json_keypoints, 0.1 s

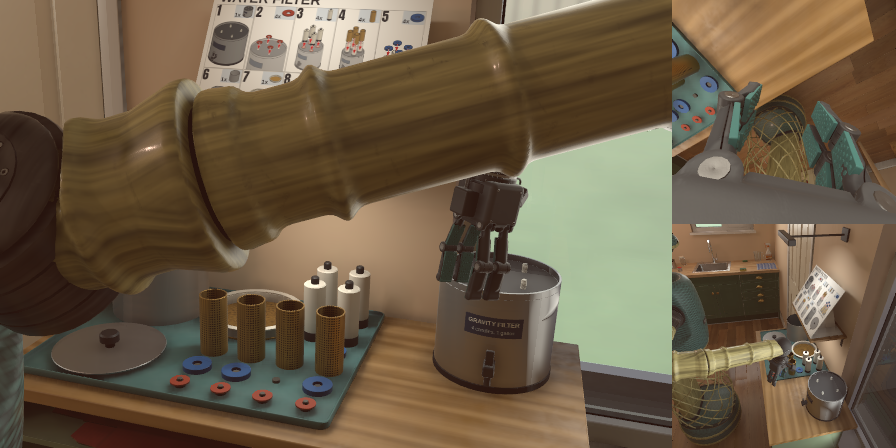R 641 -448 268, -12 12 -99, -70 -71 0, 60. Base. Camera -293 -593 631, 89 33 -30, 36 -93 3
{"arm": {"points": [654.7, -461.7, 386.7, 668.5, -419.5, 268.4, 612.6, -476.1, 268.4]}, "base": [0.0, 0.0, 0.000]}

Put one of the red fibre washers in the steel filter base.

{"arm": {"points": [652.0, -418.3, 358.6, 662.5, -376.1, 239.9, 613.3, -438.8, 240.0]}, "base": [0.1, 0.0, 0.000]}
